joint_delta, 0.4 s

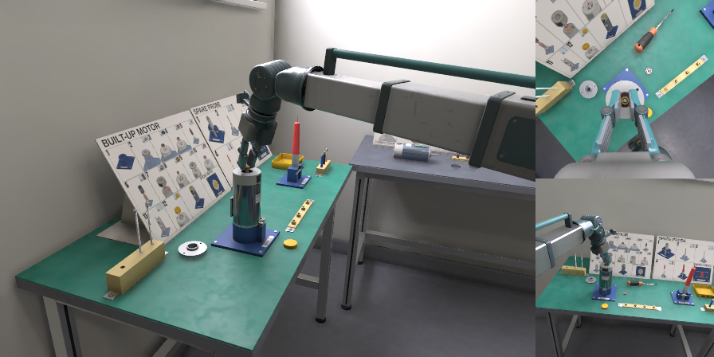R joints 20 95 130 130 -8 -69 -162, 806 -309 214, 36 -27 -89, -60 -80 0, 13. Torso joints 651. Base. Camera 452 498 500, 33 -88 -35, -93 -35 2

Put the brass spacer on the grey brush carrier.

R500495500500500506501510 B500500500
